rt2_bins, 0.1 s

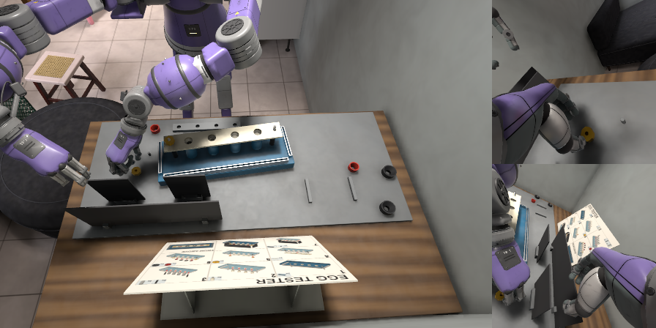R 649 -243 233, 0 0 -100, 53 85 0, 38, tips 15 20 124, 24 73 126, 6 74 125, -10 40 66. L 536 -187 77, 0 0 -100, -71 71 0, 39, tips 15 -20 124, 23 -74 125, 6 -74 125, -10 -40 66. Base. Camera 966 132 797, -49 4 -87, 6 100 1

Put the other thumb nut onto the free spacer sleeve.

0 128 128 128 128 128 128 152 128 128 128 128 128 128 128 128 128 128 128 128 128 128 127 128 128 128 152 128 128 128 128 128 128 128 128 128 128 128 128 128 128 128
